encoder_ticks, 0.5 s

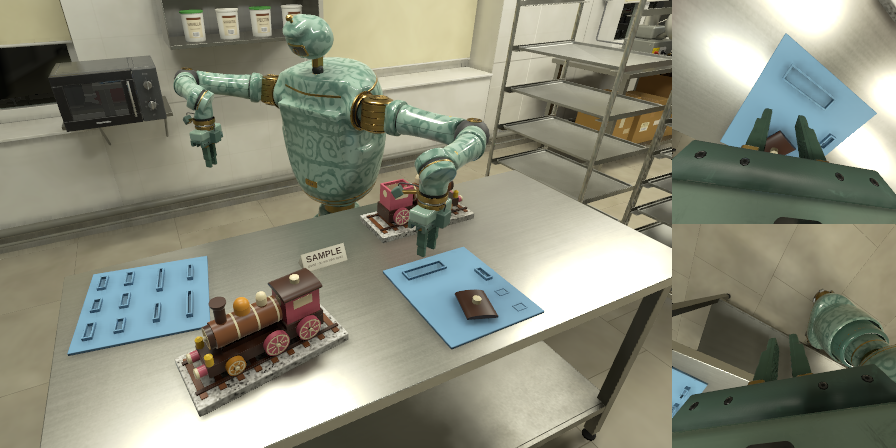R joints 113 48 -95 120 -117 109 107, 435 -192 149, 0 0 -100, -94 -34 0, 16. L joints 105 95 -90 91 127 -115 -58, 374 608 123, 0 0 -100, -100 3 0, 34. Torso joints 256. Base. Camera 1165 1021 719, -64 -57 -52, -66 75 -1
3332,2599,966,3416,721,3283,3262,16,3241,3134,1022,3082,3498,745,1384,34,256,0,0,2048

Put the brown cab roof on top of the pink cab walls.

3332,2599,966,3416,721,3283,3261,16,3198,3053,1023,2706,3467,811,1089,34,256,0,0,2048
